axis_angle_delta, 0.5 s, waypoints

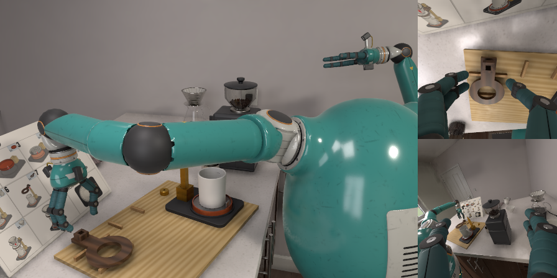R 400 -195 392, 26 96 -7, 92 -27 -30, 126, tips 0 -75 146, 12 74 147, -12 74 147. L 139 687 95, -13 -10 -99, 65 -76 -1, 65, tips 0 42 145, 12 -41 146, -12 -40 146. Base. Camera -678 617 579, 89 -29 -35, -31 -95 -1

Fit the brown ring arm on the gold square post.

right position: 0.0 0.0 0.0
left position: 0.4 0.2 -3.3; rotation: 0.86 0.51 0.09 0.1; gripper: 5.3; thumb: 0.0 -0.7 0.0; index: 0.0 0.7 0.0; middle: 0.0 0.7 0.0
base: 0.0 0.0 0.0
